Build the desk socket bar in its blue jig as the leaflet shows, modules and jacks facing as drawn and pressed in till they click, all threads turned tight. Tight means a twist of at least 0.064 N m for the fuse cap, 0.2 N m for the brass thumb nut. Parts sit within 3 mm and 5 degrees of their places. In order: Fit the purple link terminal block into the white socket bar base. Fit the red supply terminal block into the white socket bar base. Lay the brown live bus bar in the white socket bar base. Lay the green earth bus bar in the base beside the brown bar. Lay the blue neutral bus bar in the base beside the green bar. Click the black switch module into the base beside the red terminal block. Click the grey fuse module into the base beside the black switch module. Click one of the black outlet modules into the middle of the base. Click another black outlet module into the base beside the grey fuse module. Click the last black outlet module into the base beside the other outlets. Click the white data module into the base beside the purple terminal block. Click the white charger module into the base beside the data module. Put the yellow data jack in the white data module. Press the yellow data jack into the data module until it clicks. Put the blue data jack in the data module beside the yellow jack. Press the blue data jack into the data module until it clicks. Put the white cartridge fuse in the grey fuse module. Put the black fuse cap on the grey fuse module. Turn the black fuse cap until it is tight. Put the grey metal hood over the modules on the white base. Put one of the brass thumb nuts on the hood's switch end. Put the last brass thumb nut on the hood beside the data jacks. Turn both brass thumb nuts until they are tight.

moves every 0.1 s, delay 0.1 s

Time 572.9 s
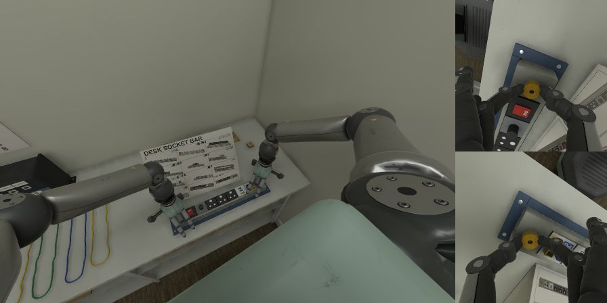C550 R537692364496600496424495435018t500480645i523581644m500516646r477586642e590575333 L442691321502600495462506592019t500520645i523415642m500483646r477420644e402576277 E470550

R499498499500554500500 L500499498501556500500i500502501e515481514
R499498499500555500500 L500499498501557499500
R499499499500555500500 L500499498500557499500e511489508
R499499499500554500500 L500499498500556500500e507500503
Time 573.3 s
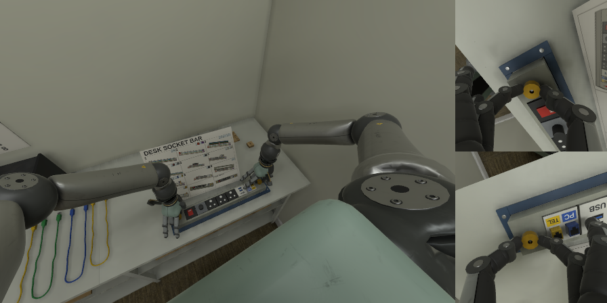C550 R537691364495600500401495512018t500480645i523580644m500516646r477586642e592577330 L442691321497600495545506589019t500520645i523417643m500483646r477422645e407569282 E470550

R499498499500554500500 L500499498501556500500e499509497
R499498499500553500500 L499500498501556499500e494511494
R499499499500554500500 L499499498500557499500e497505497
R499499499501554500500 L499499498500556500500e499501499
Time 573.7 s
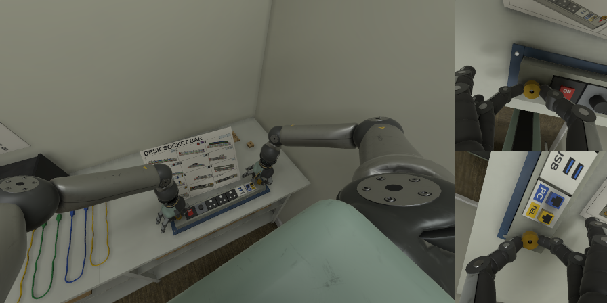C549 R538692364497600504440495580018t500480645i523580644m500516646r477586642e593579329 L442691321495600498597505525019t500520645i523418643m500483646r477422645e406571281 E470550

R500498499501555500500 L500499498501556500500e498500499
R500498499500554500500 L500499498501554499500
R500499499500553500500 L499499498500535499500
R500499499500551500500e494507501 L499499498500513500500
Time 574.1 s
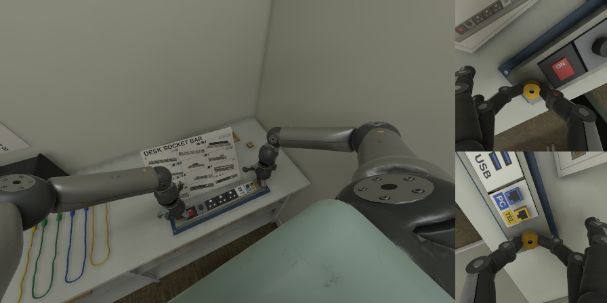C549 R538692364500600505507495600018t500480645i523580644m500516646r477586642e593582328 L442692321495600502593505464019t500520645i523418643m500483646r477422645e406569281 E470550

R500498499500534500500
R500498499500513500500
hold
Rt500515494m500481492
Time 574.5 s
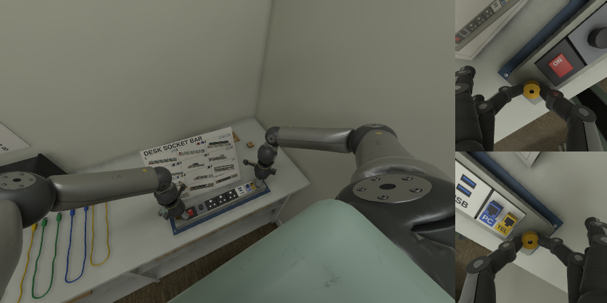C550 R538692364502600505536495593019t500480645i523580644m500516646r477586642e592583328 L442692321495600502593505462019t500520645i523418644m500483646r477422645e406569281 E470550

Rt500513495m500484493 Lt500488496i500501500m500518493
R499498499501499500500t500505499m500494498 L499499498500498500500t500495499m500507498
R499498499501497500500t500499500m500500501 L499499498500496500500t500501500i500499500m500500501
R500497499500495500500m500501500 L499498498500494500500i500499500m500499500
R499496499500491500500t500499500 L499497498500491500500t500501500
R499495499500475500500m500501499 L499495499500473500500m500499499
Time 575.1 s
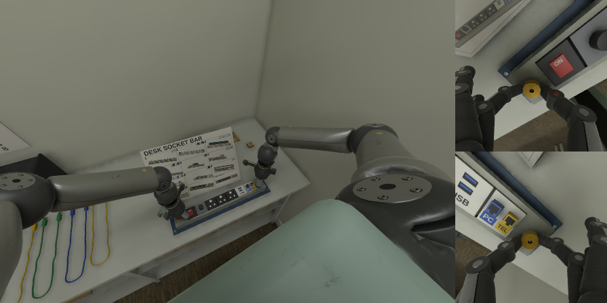C549 R538691364501600505531495595023t500477645i523580644m500518647r477586642e593582328 L442691321495600502595505469022t500522645i523417643m500482647r477422645e405569281 E470550

R500494498500457500500t500498499m500502499 L498493500500453500500t500502499m500498499
R501495498500448500500t500497499m500503499 L498494499500445501500t500503500m500497500
R500497499501446500500i500503499m500503500r500502499e500491504 L499497499500443501500t500503499
R499499498500445500500t500499500i500512493m500503501r500509494 L500499498500442500500i500496498m500498500r500495498
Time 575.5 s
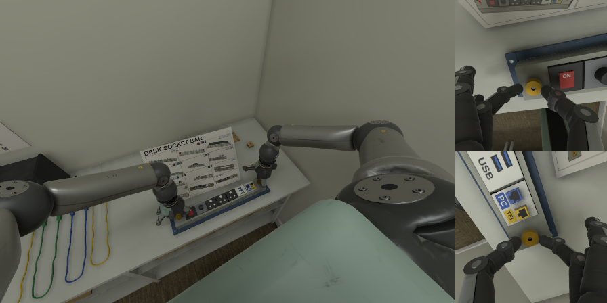C549 R538690364497600505458494590027t500475644i523581644m500520646r477587642e594579328 L441689321495600498589505546027t500524645i523418644m500480646r477422645e403575278 E470550

R499499499500446500500i500513492r500512492 L500500498500443500500t500501500i500490493m500498500r500486492
R500499498500445500500m500502501 L500500499500442500500t500499500i500486490r500486492
R500499498500445500500i500510493r500505496 L500499499499442501500t500499500i500487491r500487491
R500499499501446500500i500510492m500501500r500504497 L500499499499443501500i500488491r500487491
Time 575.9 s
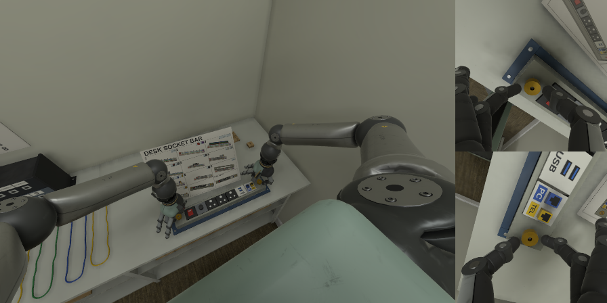C549 R537690364495600501405495530029t500475645i523594636m500522647r477596635e594577330 L442689321499600495522505597029t500525645i523405636m500478646r477409638e401583274 E470550

R500499498500446500500r500504497 L501499498500443500500r500489492
R499498498500447500500i500505495e492494508 L500499498500443500500
R499499498500446500500r500504496 L500500499500443500500i500498498r500497497
R499499499500446500500 L499500499500443501500i500497497
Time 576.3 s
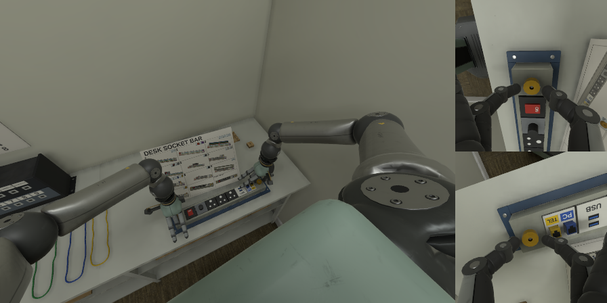C549 R537689364495600498408494460030t500475645i523601630m500523647r477599633e591575332 L442689321503600495448505585029t500525645i523400631m500478646r477399630e399590269 E470550

R500499499500447500500r500504496 L500499499500443501500
R501499498500445500500r500504496 L501499499500442500500
R500499498501445500500i500501500r500504496 L500499499500442500500
R500499499501446500500 L500499499500443500500
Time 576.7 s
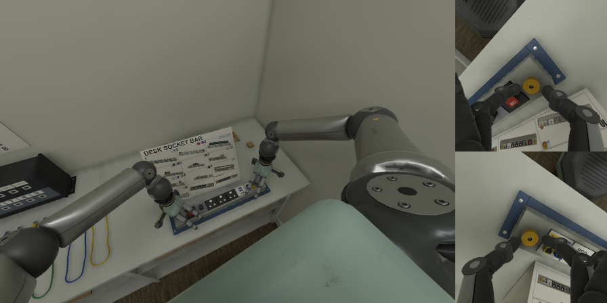C549 R538690363498600494466494406030t500475645i523602629m500523647r477598633e588574334 L442689321505600499401505516029t500525645i523400631m500478646r477398629e398597263 E470550

R500499499500445500500 L499499499500442500500
R500498499500446500500e489495508 L499500499499442500500
R500499499500447500500r500504496 L499499500500443500500
R500499499500446500500 L500499499500443500500
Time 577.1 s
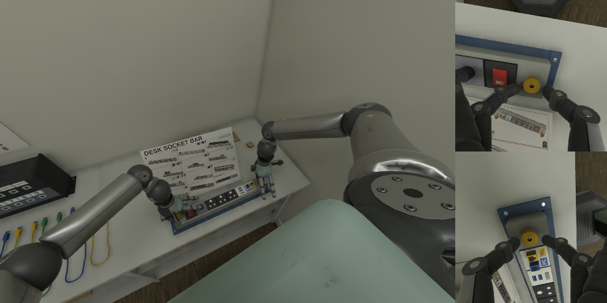C549 R538690364503600495554494416030t500475645i523603629m500523647r477598633e585572337 L442689321504600504432505427029t500525645i523400631m500478646r477398629e400603259 E470550

R500499498500446500500 L500499498500442500500
R500498499500446500500 L500499499500442500500
R500499499500445500500r500504496e495492505 L499500499500442500500e510508499
R499499499500447501500 L500501498500444500500e503497506
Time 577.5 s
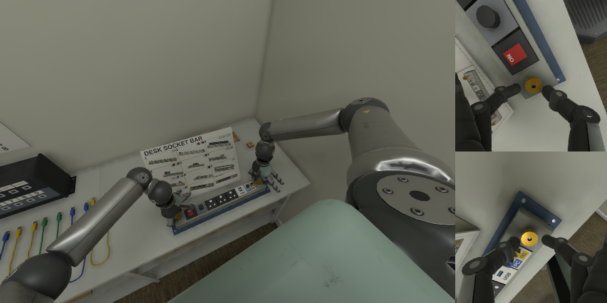C549 R538690364506600498596494473030t500475645i523603629m500523647r477598633e584569339 L442689321500600505502505400029t500525645i523400631m500478646r477398629e403608256 E470550

R499499499500448501500 L500502498500447500500e503495508
R500500499501447500500 L499501499500463500500
R500501499501448500500 L500500498500485500500
R499501499500464500500r500504496
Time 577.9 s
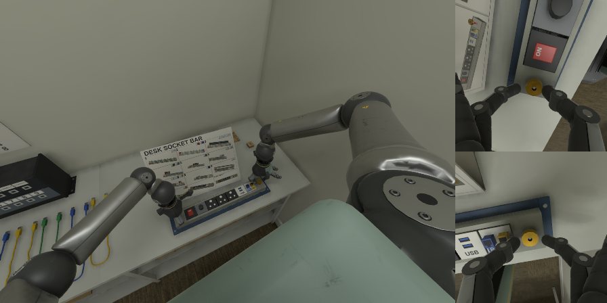C549 R538690364505600503586494550030t500475645i523603629m500523647r477597634e584566339 L442690321497600504561505421029t500525645i523400631m500478646r477398629e404608257 E470550

R499500498500486500500 L499499499
hold
R500499499500500500500
hold
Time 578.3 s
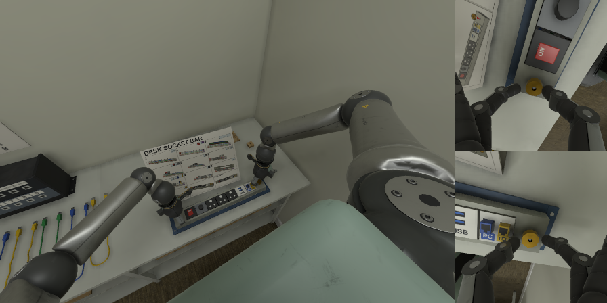C549 R538690364504600504573494568030t500475645i523603629m500523647r477597634e584566339 L442690321497600504562505422029t500525645i523400631m500478646r477398629e404608257 E470550

Rm500499500r500505495 Lt500501500i500498498
R500500498t500504500m500495500 L500502498m500503500
R500502498500501500500 L501504497500501500500m500504500
R500503499t500504500m500495500 L501504497i500497497
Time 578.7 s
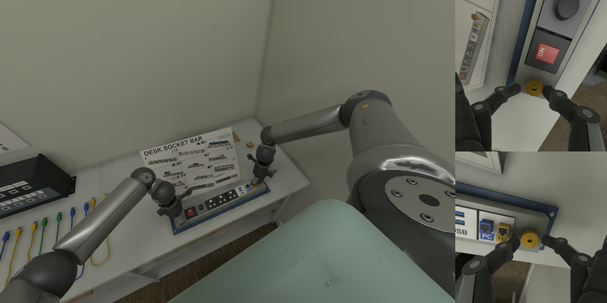C549 R538691364504600504573495568027t500476645i523603629m500521647r477597634e583567339 L442691321497600504562505421029t500525645i523401632m500479646r477398629e404608257 E470550

R500501499500501500500t500499500m500495500 L501501498500501500500m500504500
R500499499500502500500t500504499i500499501m500493498r500504496 L501499499500502500500m500504500
R500499499500503500500t500510497i500496503m500484494r500502499 L501499499500503500500
R500499499500507500500t500517494i500493506m500477489r500498501 L500499499500507500500t500497500i500497497m500503499
